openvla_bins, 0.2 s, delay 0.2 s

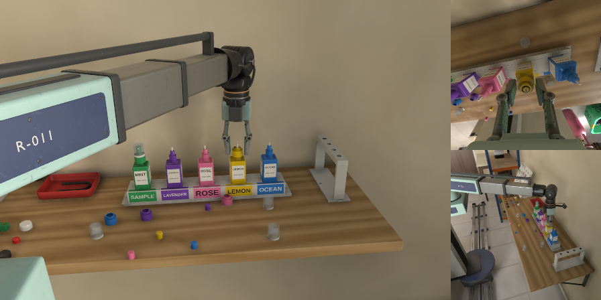R 31 -5 984, 3 92 40, 100 1 -10, 37. Camera 530, -3 -91 -40

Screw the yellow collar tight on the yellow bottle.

128 128 128 125 44 91 98
